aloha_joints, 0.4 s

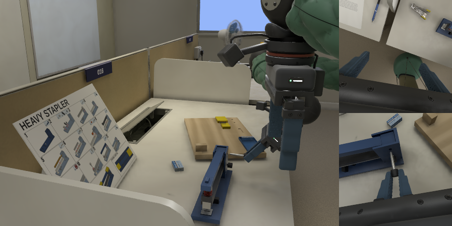R joints 96 40 -98 141 -129 97 -71, 590 -80 83, 64 -8 -76, -13 -99 -1, 14. L joints 111 69 -82 120 -69 109 -125, 589 372 310, 0 0 -100, 0 -100 0, 110. Torso joints 458. Camera 678 847 500, 16 -94 -30, -99 -16 0
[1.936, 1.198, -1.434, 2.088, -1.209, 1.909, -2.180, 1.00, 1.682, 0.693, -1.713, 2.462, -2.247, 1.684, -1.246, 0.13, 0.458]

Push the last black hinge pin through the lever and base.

[1.936, 1.198, -1.434, 2.088, -1.209, 1.909, -2.180, 1.00, 1.681, 0.700, -1.714, 2.445, -2.251, 1.669, -1.265, 0.00, 0.458]
